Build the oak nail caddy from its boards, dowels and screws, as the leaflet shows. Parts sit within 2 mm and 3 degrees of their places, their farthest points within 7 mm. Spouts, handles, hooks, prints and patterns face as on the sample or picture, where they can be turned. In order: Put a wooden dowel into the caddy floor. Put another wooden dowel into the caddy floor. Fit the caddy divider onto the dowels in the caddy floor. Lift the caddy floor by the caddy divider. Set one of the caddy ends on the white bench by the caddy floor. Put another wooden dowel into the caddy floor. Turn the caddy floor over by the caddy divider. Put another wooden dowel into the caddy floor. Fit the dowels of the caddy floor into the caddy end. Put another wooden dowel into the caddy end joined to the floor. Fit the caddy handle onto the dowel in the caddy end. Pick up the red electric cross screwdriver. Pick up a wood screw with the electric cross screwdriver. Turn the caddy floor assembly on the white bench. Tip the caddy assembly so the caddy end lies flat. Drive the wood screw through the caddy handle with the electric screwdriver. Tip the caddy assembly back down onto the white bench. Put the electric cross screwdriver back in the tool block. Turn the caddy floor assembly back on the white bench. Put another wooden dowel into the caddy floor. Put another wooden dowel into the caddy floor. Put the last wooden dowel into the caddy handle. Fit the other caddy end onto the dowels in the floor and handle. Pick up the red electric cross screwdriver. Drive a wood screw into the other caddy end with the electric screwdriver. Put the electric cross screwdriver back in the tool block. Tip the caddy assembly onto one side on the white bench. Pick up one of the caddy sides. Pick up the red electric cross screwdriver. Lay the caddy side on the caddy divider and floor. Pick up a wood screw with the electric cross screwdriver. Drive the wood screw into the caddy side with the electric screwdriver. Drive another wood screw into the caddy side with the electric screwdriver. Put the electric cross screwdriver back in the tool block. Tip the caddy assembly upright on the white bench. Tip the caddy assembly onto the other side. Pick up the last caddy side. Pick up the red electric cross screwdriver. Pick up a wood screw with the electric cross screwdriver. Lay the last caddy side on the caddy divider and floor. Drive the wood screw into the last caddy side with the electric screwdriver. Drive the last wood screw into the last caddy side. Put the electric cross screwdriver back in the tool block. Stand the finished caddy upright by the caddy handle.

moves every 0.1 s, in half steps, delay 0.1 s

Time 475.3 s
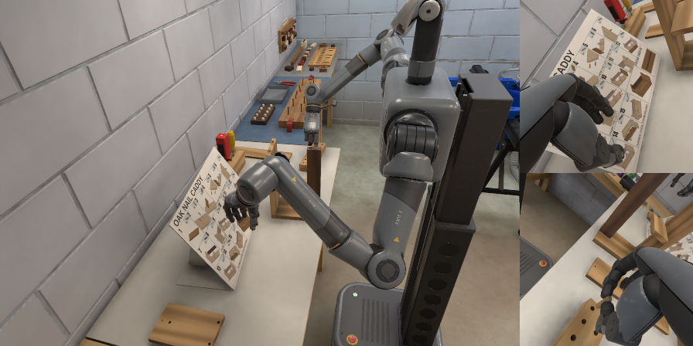C535 R543690571499600500478500402000t518535607i525554608m506545563r486543556e620600604 L477665430499600500556501417041t517482623i526425625m506425625r485425621e558668385

R486440418498470501500e473502503
R486440418497470499500
R486442418499470498500
R484442419500472500500
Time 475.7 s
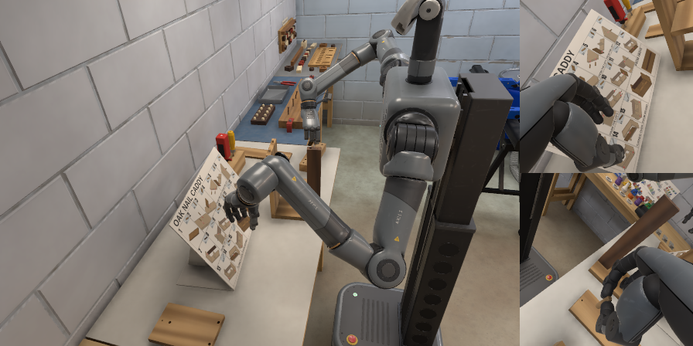C535 R541678555499600499498499400000t518535607i525554608m506545563r486543556e616601605 L478665430499600500556501417041t517482623i526425625m506425625r485425621e559667385

R483440417500472500500
R486440418500470500500
R486440418500470500500
R486440418499472498500
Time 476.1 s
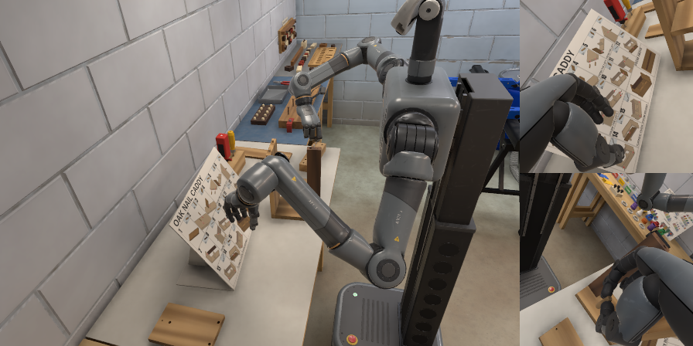C535 R538665537499600500521500402000t518535607i525554608m506545563r486543556e604606606 L478665430499600500556501417041t517482623i526425625m506425625r485425621e559667385

R486442418497472499500
R486442418498472501500
R486440418500470500500
R486442418500472500500
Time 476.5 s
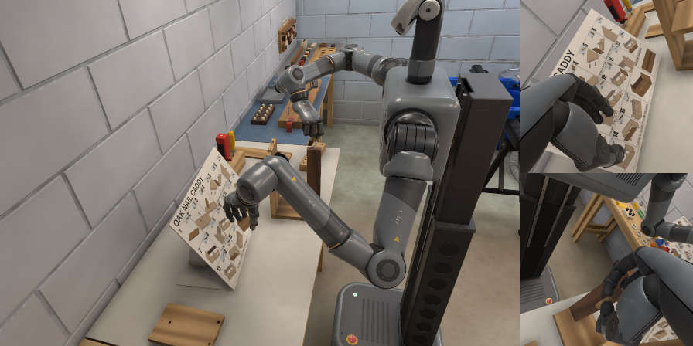C535 R535652519499600500542500409000t518535607i525554608m506545563r486543556e585611602 L477665430499600500556500417041t517482623i526425625m506425625r485425621e559667385

R485446421500474500500
R488460433500476500500
R492482450498482501500
R496504469498488501500
